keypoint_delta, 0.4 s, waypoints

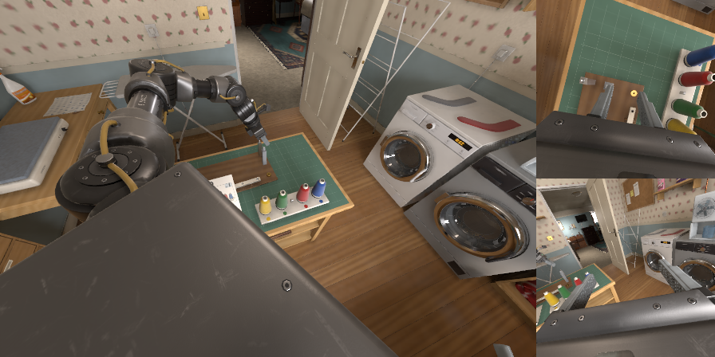R 482 444 -83, 26 7 96, 97 0 -26, 110. L -15 584 650, 39 91 15, 38 -1 -93, 42. Base. Head 43 54. Camera 1612, 0 81 59, 100 0 0

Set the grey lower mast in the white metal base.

R500500500 L492491540501500497499499506 B500500500 E499500
